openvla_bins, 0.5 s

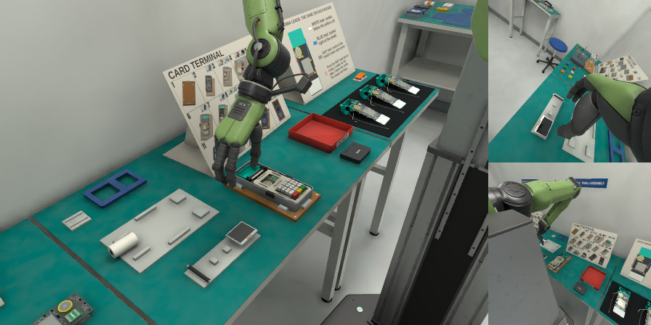R -5 15 749, 1 83 56, -61 45 -65, 63, tips 15 8 124, 24 86 125, 6 86 125, -10 40 66. Base. Camera 1443, 0 -82 -57

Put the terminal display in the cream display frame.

128 161 150 128 128 128 168 128 128 128 128 128 128 128 128 128 128 128 128 128 128 128
